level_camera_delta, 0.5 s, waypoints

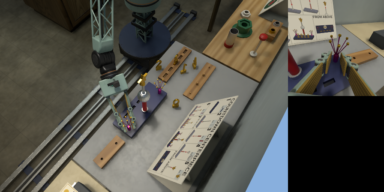R -112 1015 403, 32 51 -79, -93 0 -38, 32. Base. Camera 1077, -3 87 48, 100 4 0

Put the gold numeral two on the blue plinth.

R481427548495491504519 B500500500
